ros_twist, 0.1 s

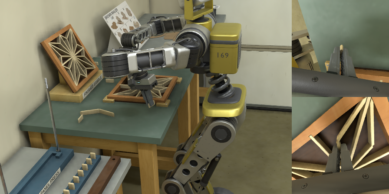R 366 -58 26, -1 0 -100, -39 -92 0, 5. L 218 168 43, -25 -2 -97, 92 -33 -23, 5. Base. Camera -248 1648 815, 28 -86 -43, -96 -28 -6

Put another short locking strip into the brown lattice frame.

right_twist: {linear: {x: 0.003, y: -0.002, z: -0.012}, angular: {x: 0.00, y: 0.00, z: 0.00}}
right_gripper: {position: 0.000}
left_twist: {linear: {x: 0.001, y: -0.001, z: 0.064}, angular: {x: 0.00, y: 0.00, z: 0.00}}
left_gripper: {position: 0.000}
cmd_vel: {linear: {x: 0.000, y: 0.000}, angular: {z: 0.00}}
